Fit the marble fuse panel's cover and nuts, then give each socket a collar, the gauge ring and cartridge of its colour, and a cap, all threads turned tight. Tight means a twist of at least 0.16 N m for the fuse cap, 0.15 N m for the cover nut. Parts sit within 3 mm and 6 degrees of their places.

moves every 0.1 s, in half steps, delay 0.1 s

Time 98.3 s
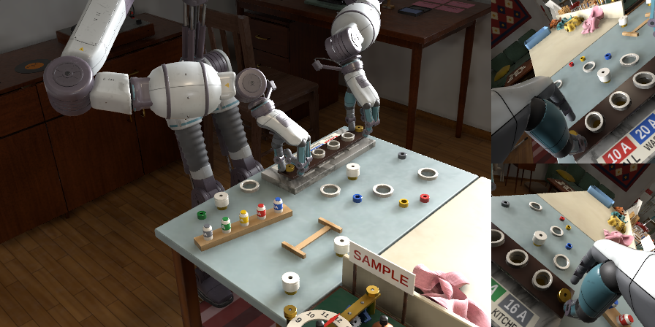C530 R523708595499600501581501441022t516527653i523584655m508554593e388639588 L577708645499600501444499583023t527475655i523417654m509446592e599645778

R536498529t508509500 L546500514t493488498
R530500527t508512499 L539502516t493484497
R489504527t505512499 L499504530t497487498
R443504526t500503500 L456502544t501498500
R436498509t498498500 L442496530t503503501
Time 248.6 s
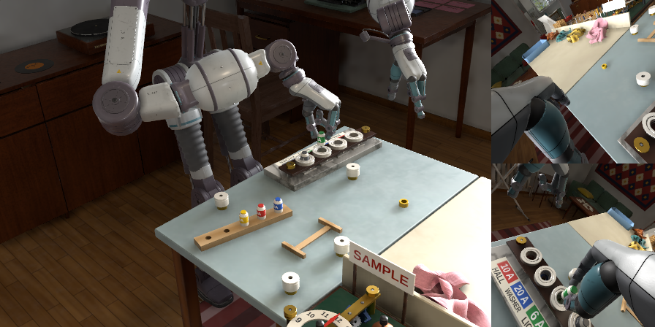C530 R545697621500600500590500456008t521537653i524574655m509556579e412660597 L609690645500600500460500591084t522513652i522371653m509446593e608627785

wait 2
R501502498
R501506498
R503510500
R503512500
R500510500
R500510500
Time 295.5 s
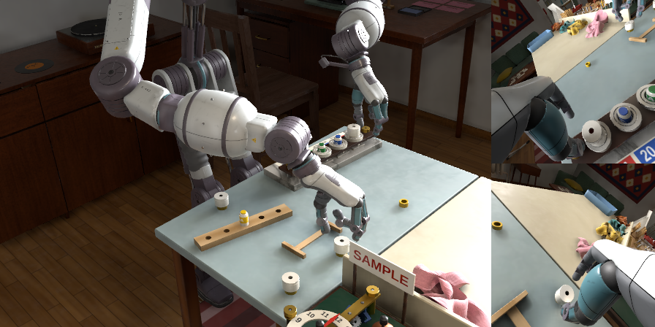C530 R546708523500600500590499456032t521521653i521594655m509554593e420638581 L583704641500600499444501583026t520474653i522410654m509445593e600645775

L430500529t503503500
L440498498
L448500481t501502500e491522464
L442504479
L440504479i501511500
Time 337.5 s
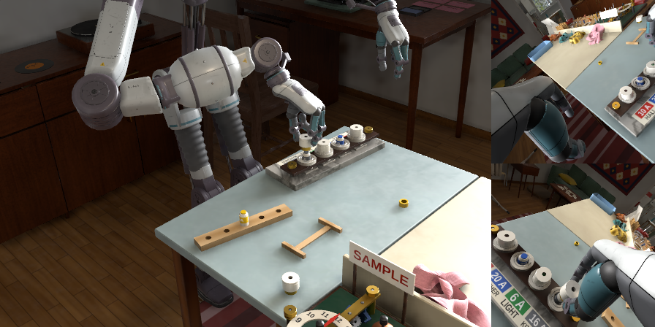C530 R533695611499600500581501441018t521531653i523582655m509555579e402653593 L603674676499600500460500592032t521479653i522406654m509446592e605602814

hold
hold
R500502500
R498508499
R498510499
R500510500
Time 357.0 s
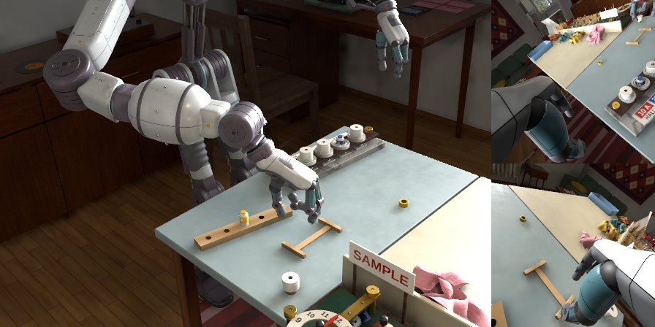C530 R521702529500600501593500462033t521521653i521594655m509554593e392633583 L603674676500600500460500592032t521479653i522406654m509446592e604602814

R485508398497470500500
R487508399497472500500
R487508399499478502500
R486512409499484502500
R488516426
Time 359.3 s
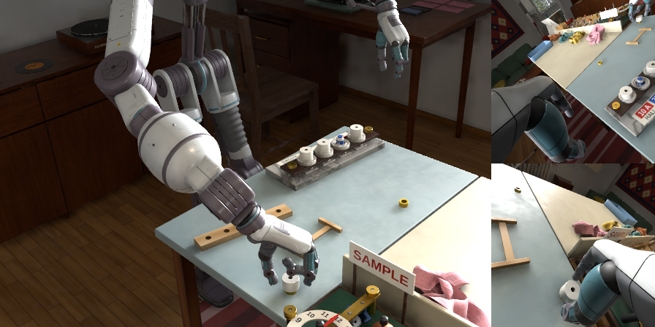C530 R516715493501600501599500489033t521521653i521594655m509554593e424634579 L603674676499600500460500592032t521479653i522406654m509446592e605602814

hold
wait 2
Rt500504500i500496500
Rt500505500i500494500
Rt500505500
Rt500504500i501494500
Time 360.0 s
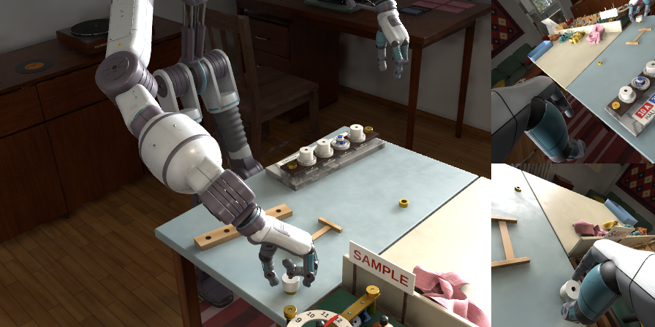C530 R516716493500600500599500489028t521524653i522591655m509554593e425635579 L603674676499600500460500592032t521479653i522406654m509446592e605602814

Rt500503500i501494500
Rt500503500i501494500
Rt500503500i500494500
Rt500504500i500494500
Rt501500500i500498500
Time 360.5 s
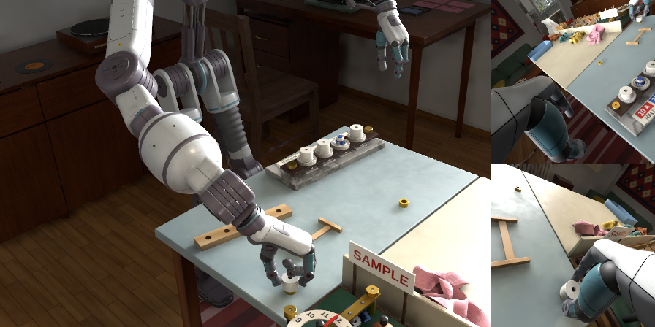C530 R516716493500600500599500489020t521528653i523583655m509554593e425635579 L603674676499600500460500592032t521479653i522406654m509446592e605602814

Rt501505499i501494498m500500499
R500502500t501511498i502490497m500500496
Rt501515497i502487496
Rm500500496
Rt501515497i502486497m500500496
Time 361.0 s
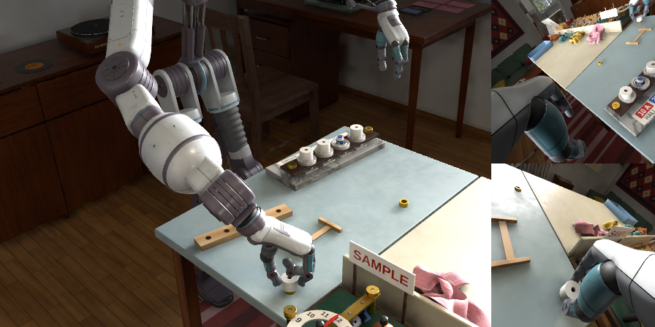C530 R516716493500600500599500489018t522529653i523581655m509554589e425635579 L603674676499600500460500592032t521479653i522406654m509446592e605602814

R500494503m500500496
R502482504m500500496
R505472517
R513470541t501514497i502486496m500500496
R520474568
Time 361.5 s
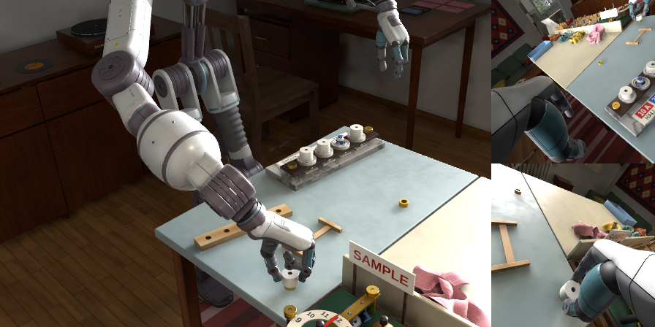C530 R516713494500600500599500489018t521530653i523581655m509554584e422634578 L603674676499600500460500592032t521479653i522406654m509446592e605602814

R527476587500502500500m500500496
R530478596500506500500
R532482600501510498500m500501498e444494506
R533484599501512498500
R533482599501512498500
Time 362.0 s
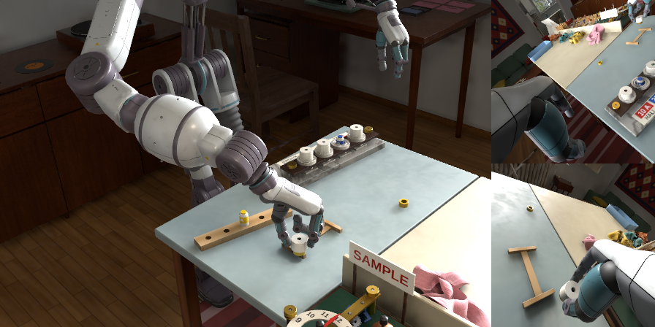C530 R523707517500600499599500485018t521530653i523581655m509555579e405634580 L603674676499600500460500592032t521479653i522406654m509446592e604602814

R532484600501512498500
R530482599503514500500
R532482600503514500500
R533482599500512500500
R532484600500512500500
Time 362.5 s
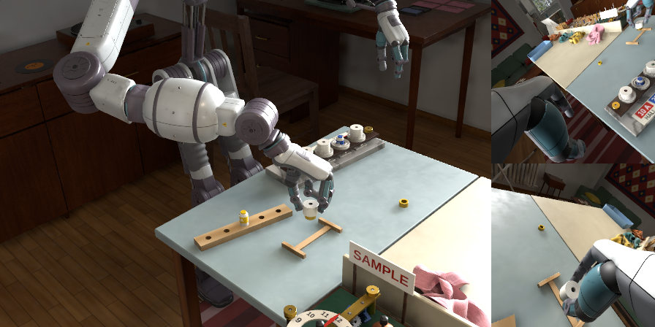C530 R532702544500600500596500473018t521530653i523581655m509555579e398635582 L603674676499600500460500592032t521479653i522406654m509446592e605602814

R533482599503514500500
R533482599503514500500
R532484600500512500500e521524509
R532484600500512500500
R532482600500512500500
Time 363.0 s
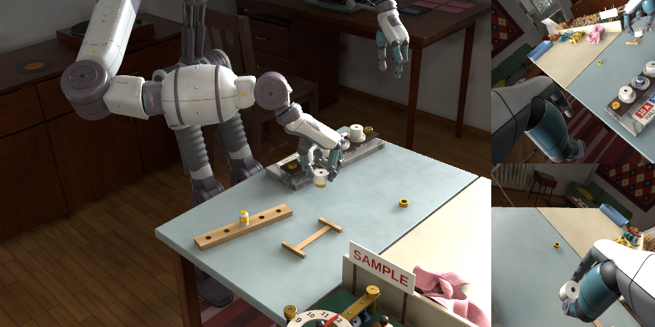C530 R540697571501600500592499461018t521530653i523581655m509555579e401642586 L603674676499600500460500592032t521479653i522406654m509446592e605602814

R532484600502512501500
R532484600500514503500
R533482599500514500500
R533482602500512500500e559538522
R532484600500512500500e566536523
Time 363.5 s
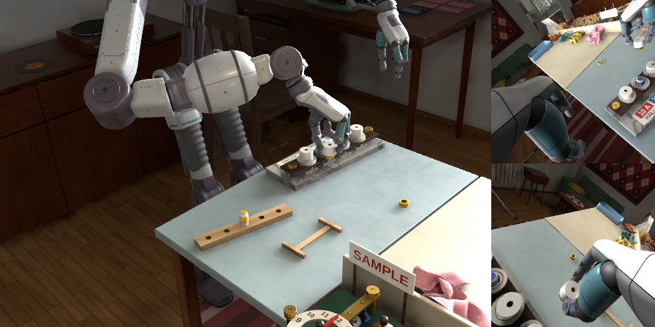C530 R549692598501600500586499450018t521530653i523581655m509555579e412652591 L603674676499600500460500592032t521479653i522406654m509446592e605602814

R532482600499512502500e573538528
R530488599500510503500e573538534
R531490595502506501500t503515497e569534535
R525506577e552528532
R515524548e527522524
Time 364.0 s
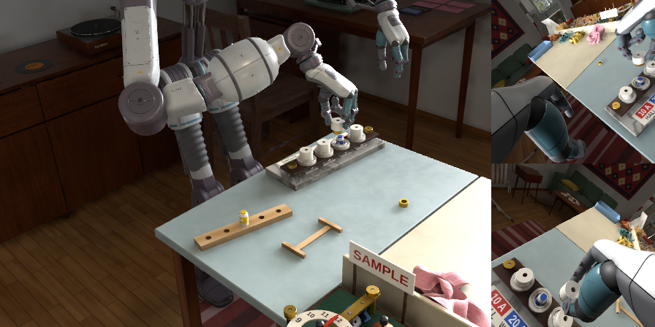C530 R557689624500600500581500442018t521530653i523581655m509555579e430662599 L603674676499600500460500592032t521479653i522406654m509446592e605601814

R507530523e509516515
R501524508500500500500e499508507
R500512500
R501504498
hold
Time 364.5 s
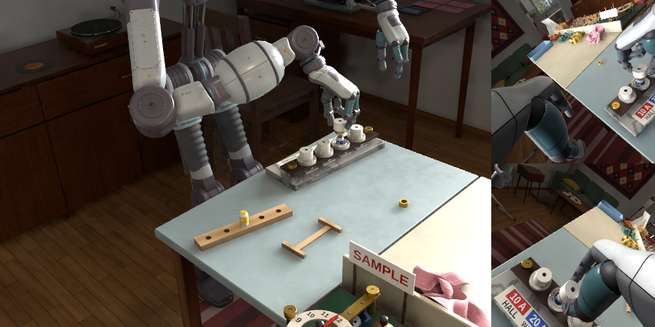C530 R559694631500600500581500441018t522530653i523581655m509555579e433666603 L603674676500600500460500592032t521479653i522406654m509446592e605602814

hold
hold
R498502499
R500506497
R500510497
R501510498
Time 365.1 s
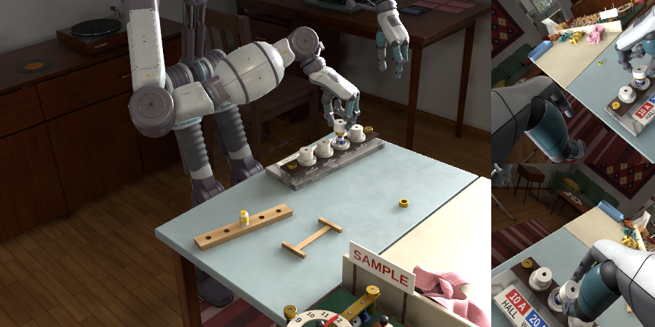C530 R559695631500600500581500441018t522530653i523581655m509555579e433666603 L603674676499600500460500592032t521479653i522406654m509446592e605602814

R501510498
R500510500
R500512500
R500512500t501515497
R500510500
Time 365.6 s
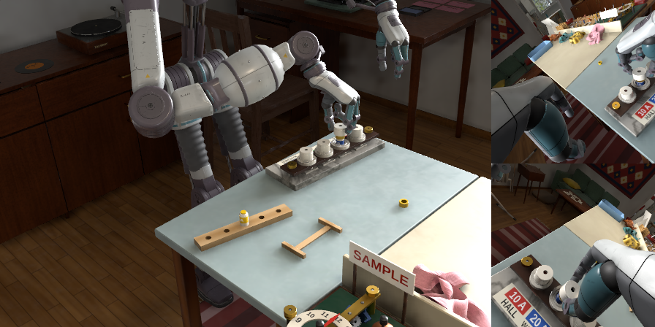C530 R559698631500600500581500441018t522530653i523581655m509555579e432667603 L603674676499600500460500592032t521479653i522406654m509446592e605602814

R500510500
R500512500
R500512500
R500510500
R500510500
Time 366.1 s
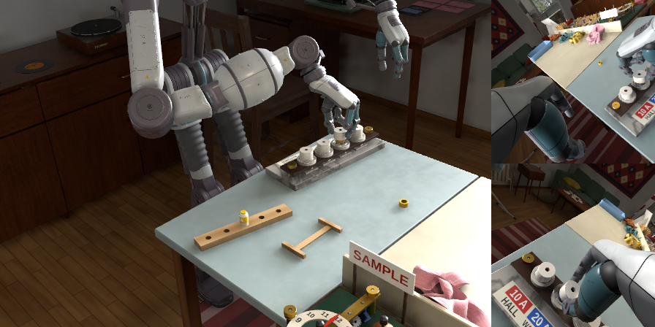C530 R559701631500600500581500441018t522530653i523581655m509555579e431667604 L603674676499600500460500592032t521479653i522406654m509446592e605602814

R500508500
hold
R500500500
hold
hold
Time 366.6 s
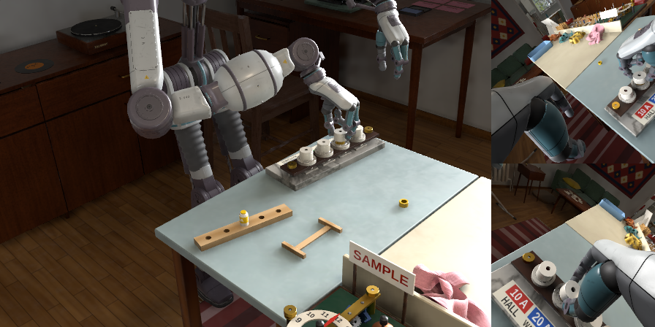C530 R559702631500600500581500441018t522530653i523581655m509555579e431668605 L603674676499600500460500592032t521479653i522406654m509446592e605602814

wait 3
Rt500507499i501493499
Rt500501500i500499500
Rt500499500i500501500
hold
Rt500499500i500501500
Rt500499500
Rt500495500i499505500m500500501
Rt500494499i499509499m500499506
Rt500496500i499507499m500500507
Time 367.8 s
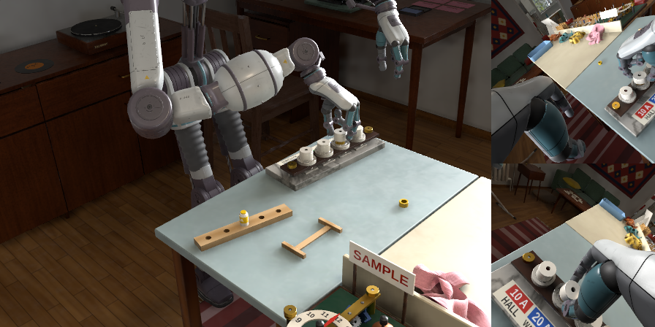C530 R559702631500600500581500441025t522525653i523585655m509555579e431668605 L603674676499600500460500592032t521479653i522406654m509446592e605602814

Rt499500500m500500507
R502500517t500503500m499500507
R508502548500502500500m499500506
R502502545t500502500m500499505
R482502506m500500503
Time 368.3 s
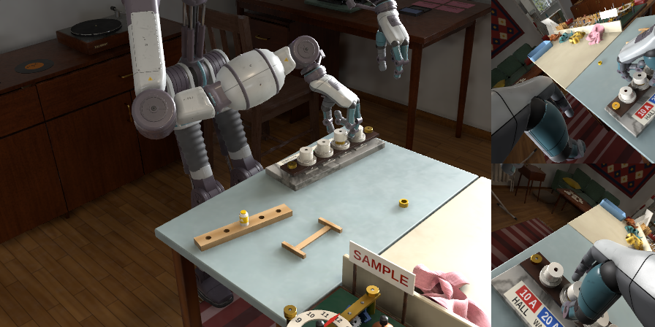C530 R560702637500600501581500441028t522525653i522591654m508555590e433670607 L603674676499600500460500592032t521479653i522406654m509446592e605602814

R463500473
R452500461e446482477
R448502460i499492500e443478475
R452502461i500487500
R488500464i500489500
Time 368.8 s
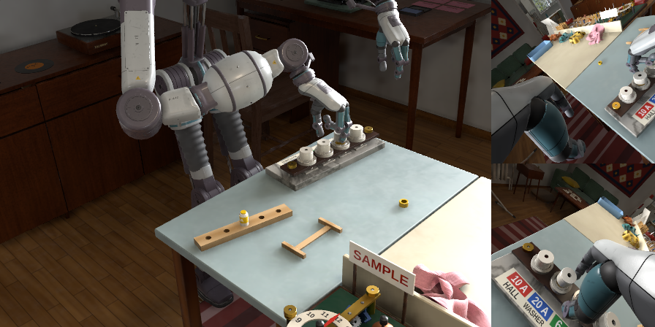C530 R550702630500600500581500441028t521525653i522593655m508554593e424667604 L603675675499600500460500592032t521479653i522406654m509446592e605602814

R543500466i500498500
R574502482i500502500
R565500509
R547502531e554510516
R544498538498500499500e554510516
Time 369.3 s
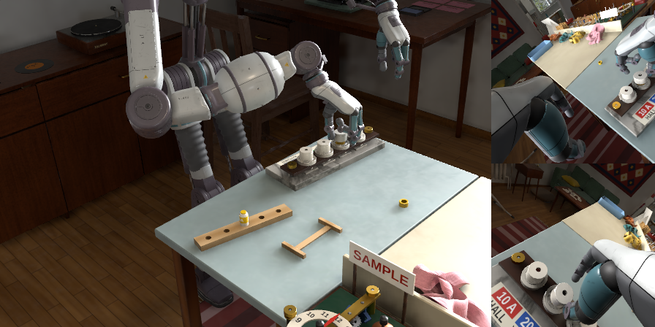C530 R561703626499600501581501441030t515522653i522590655m508555593e430667604 L603675676499600500460500592032t521479653i522406654m509446592e605602814

R546498542t510507501e555512521
R548500542t514516500e552514524
R519500536t510518499e522510518
R459504534t503509499e468510508
R425502516t498500500e437506495
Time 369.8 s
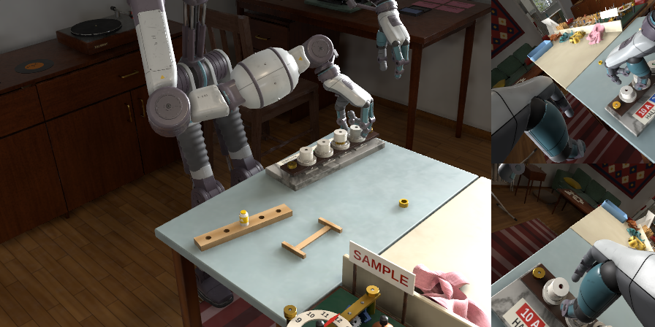C530 R568703637500600500581500441023t525529653i522590655m508555593e442670608 L604675676499600500460500592032t521479653i522406654m509446592e604602814

R432500489t496497501e437496485
R451498468
R456502462t498498500
R453502462i499490499
R455500463i500487499
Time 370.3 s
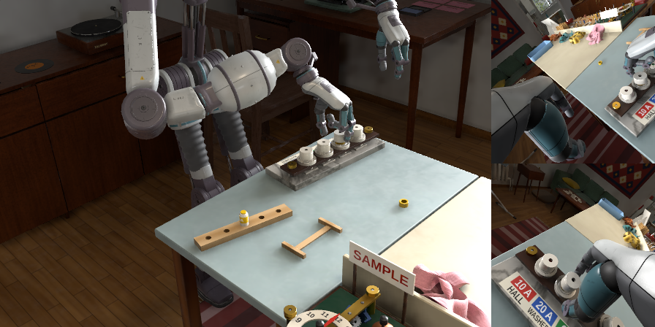C530 R553703632500600500581500441030t522526654i521599655m508555593e426668605 L603675676499600500460500592032t521479653i522406654m509446592e604602814

R488498464i501489499
R542502464i500498499e534490489
R572502484i500501500e564498498
R565502512i499503500e562508509
R549502532e555514519
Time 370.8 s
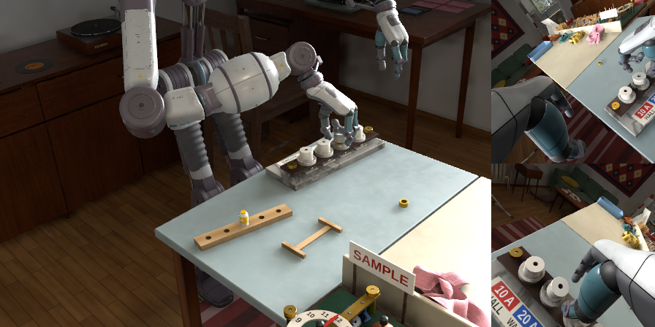C530 R559703625500600500581500441025t521526653i522589654m508555593e427666602 L603674676500600500460500592032t521479653i522406654m509446592e604602814

R542498537t503501500i500501500e552514522
R547498541t510507500e554514523
R548500539t513515500
R518500538t509518499
R461502535t503509499
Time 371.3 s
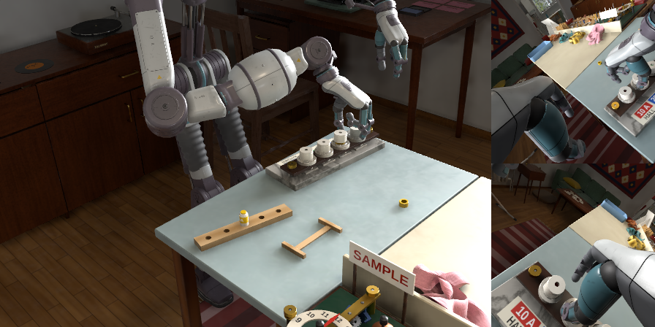C530 R569703635500600500581500441027t523525653i522590655m508555593e441669607 L603674676500600500460500592032t521479653i522406654m509446592e604602814

R428502516t499500500
R433500487t497497500e437492482
R450498467t497496501e445482476
R456502462e446482477
R453504462i499490499e444484480
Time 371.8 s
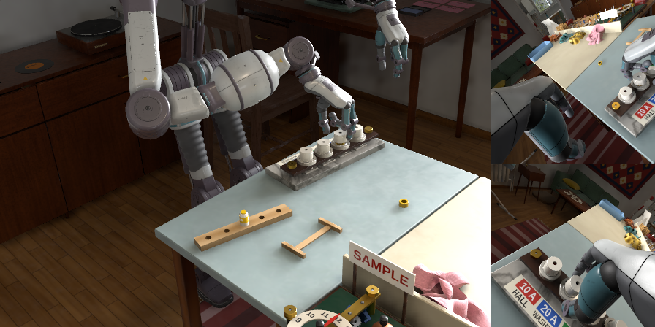C530 R555703634501600500581499441031t522526653i522600655m508555593e429669606 L603674676500600500460500592032t521479653i522406654m509446592e604601814

R454502465i500487499e448482481
R488500464i500489499
R545500464i500498500
R572502484i500502500
R565502512
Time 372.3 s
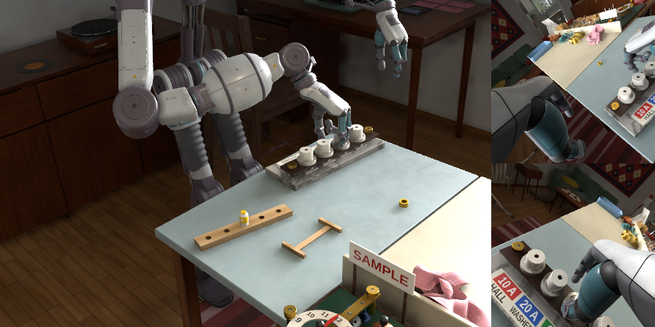C530 R555703624500600500581500441025t522525654i522588654m508554593e423666602 L602674676500600500460500592032t521479653i522406654m509446592e604602814

R549502532e554510516
R542498537e551510516
R545498539t510508500e553512520
R547500541t512516499
R518500538t509518498
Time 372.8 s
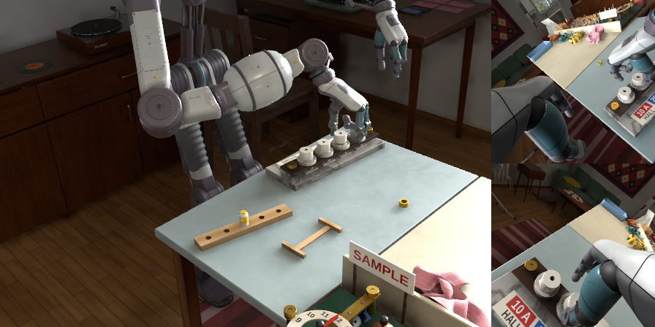C530 R567703633500600500581500441035t520517654i522590654m508555593e438668606 L602674676500600500460500592032t521479653i522406654m509446592e605602814

R461502535t503509499
R428502516t499500500
R433500487t497496501e439492484
R450498467t497496501e446482474
R456502462i499498500e446482477
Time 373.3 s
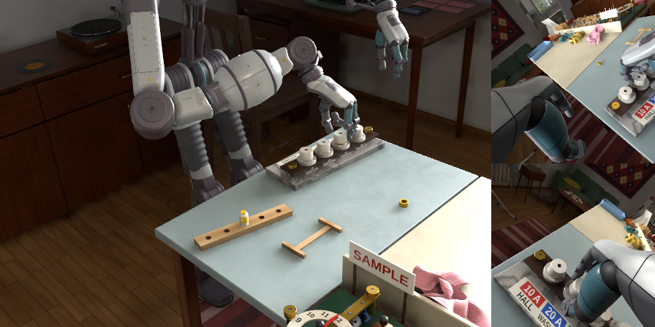C530 R557703636501600500581499441028t523527653i523597655m508555593e432670607 L602674676500600500460500592032t521479653i522406654m509446592e605602814

R455504463i499490499e444484480
R454502465t499500500i500487499e448482481
R486498473i501489499
R540498489i500498500
R568500509i500501501
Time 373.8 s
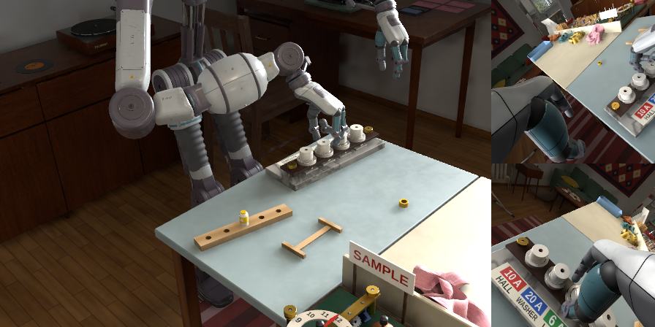C530 R550704627500600500581500441025t521526653i522587654m508554593e420666602 L602674676500600500460500592032t521479653i522406654m509446592e605602814

R551502523i499503501
R522500523i500502500
R503498513
hold
hold
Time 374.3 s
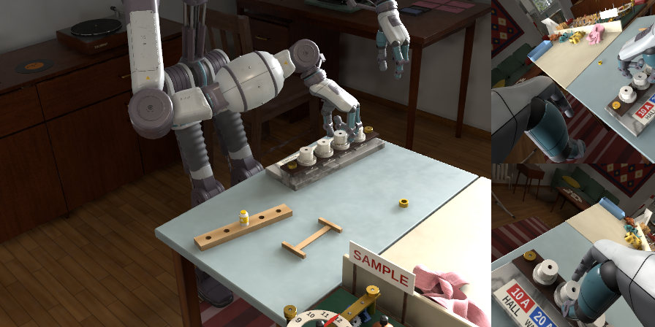C530 R559704631500600500580500441026t521526653i522590655m508555593e431668605 L603674676499600500460500592032t521479653i522406654m509446592e605602814

hold
hold
hold
R500500500
hold
